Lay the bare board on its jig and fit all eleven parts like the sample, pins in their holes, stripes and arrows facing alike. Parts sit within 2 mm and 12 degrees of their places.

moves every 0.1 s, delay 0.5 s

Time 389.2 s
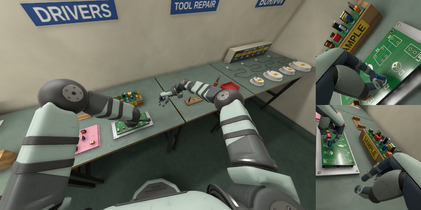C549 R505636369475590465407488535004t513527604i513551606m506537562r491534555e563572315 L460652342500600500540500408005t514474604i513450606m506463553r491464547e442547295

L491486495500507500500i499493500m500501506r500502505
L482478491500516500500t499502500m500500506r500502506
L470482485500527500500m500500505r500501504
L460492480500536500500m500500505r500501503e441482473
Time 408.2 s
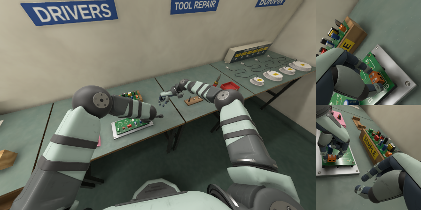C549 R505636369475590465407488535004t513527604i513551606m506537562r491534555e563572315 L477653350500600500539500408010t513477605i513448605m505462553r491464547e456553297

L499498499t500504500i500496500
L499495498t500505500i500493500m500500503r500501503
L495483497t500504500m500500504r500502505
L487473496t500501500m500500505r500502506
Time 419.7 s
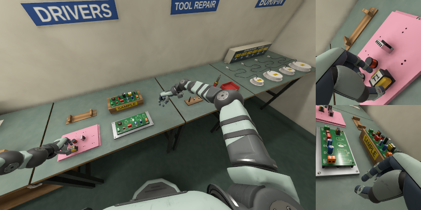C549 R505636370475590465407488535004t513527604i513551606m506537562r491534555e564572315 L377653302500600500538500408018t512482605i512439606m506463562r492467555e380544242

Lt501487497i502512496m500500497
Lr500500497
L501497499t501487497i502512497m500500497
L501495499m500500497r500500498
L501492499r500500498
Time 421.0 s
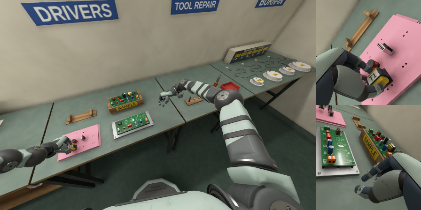C549 R505636370475590465407488535004t513527604i513551606m506537562r491534555e564572315 L378648303500600500538500408013t512480605i513444606m506463555r492466550e381541242

L558498532
L557497532
L557497533t502488497r500499499
L556497533
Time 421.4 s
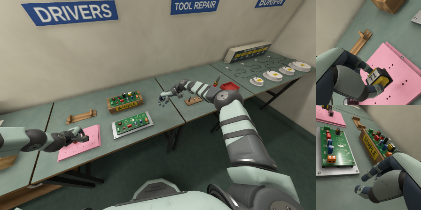C549 R505636370475590465407488535004t513527604i513551606m506537562r491534555e564572315 L397643315500600500538500408013t512480605i513444606m506463554r492465549e391533257

L556498533
L555498533
L555498533
L555498532
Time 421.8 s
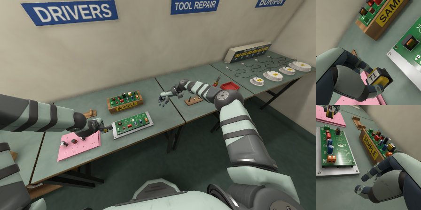C549 R505636369475590465407488535004t513527604i513551606m506537562r491534555e564572315 L420643328499600500538500408014t512480605i513444606m506462553r492465548e411532277

L552501530500499499500e534523515
L538511522e523528515
L521520512
L507516504
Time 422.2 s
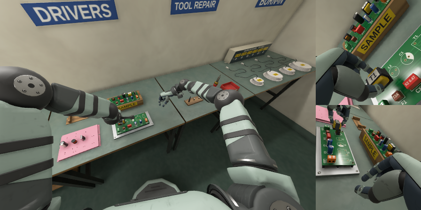C549 R505636369475590465407488535004t513527604i513551606m506537562r491534555e563572315 L443642343499600500538500408014t513479605i513444606m506462553r492464547e432534287

L500507500
hold
hold
hold
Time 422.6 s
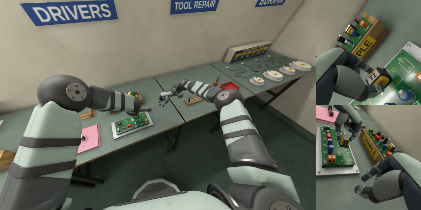C549 R505636369475590465407488535004t513527604i513551606m506537562r491534555e563572315 L462645354500600499540499408014t513479605i513444606m506462553r492464547e446543293

hold
L498500500
L497501500
L496501500
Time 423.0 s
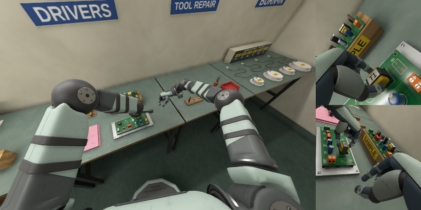C549 R505636369475590465407488535004t513527604i513551606m506537562r491534555e563572315 L464649354500600500539500408014t513479605i513444606m506462553r492464547e449547295

L498501499
L499502499
L500503499
L499502499
hold
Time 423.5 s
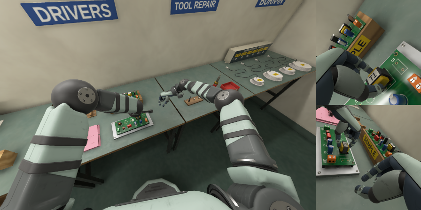C549 R505636369475590465407488535004t513527604i513551606m506537562r491534555e563572315 L463649355500600500539500408014t513479605i513444606m506462553r492464547e448547295

hold
L500501499t501491498i501510497
L500502499t500497499i500503499
Lt500501500i500499500
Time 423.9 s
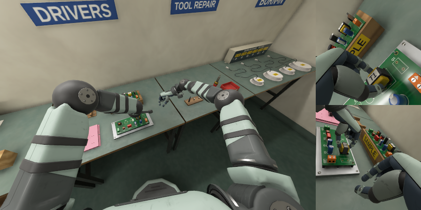C549 R505636369475590465407488535004t513527604i513551606m506537562r491534555e563572315 L463650355500600500539500408014t513479605i513444606m506462553r492464547e448548296

hold
Li500499500
Lt500501500i500499500
L499498499t500503500i500497500
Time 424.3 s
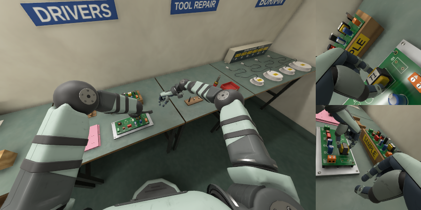C549 R505636369475590465407488535004t513527604i513551606m506537562r491534555e563572315 L463651355500600500539500408014t513480605i513444606m506462553r492464547e448548296

L498495498t500507500i500493500m500501503r500501502
L495483496t500505500i500494500m500500505r500501504
L488473493t500502500r500501504
L471475486t500499500m499500505r500501505
L453486478m499501504r500501504
L443495473m500501504r500501504
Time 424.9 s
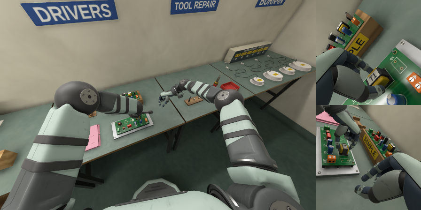C549 R505636369475590465407488535004t513527604i513551606m506537562r491534555e563572315 L463651355500600500539500408018t513482605i513441606m506462553r492464547e449549296

L442499472
L442499472
L442499473
L442499472
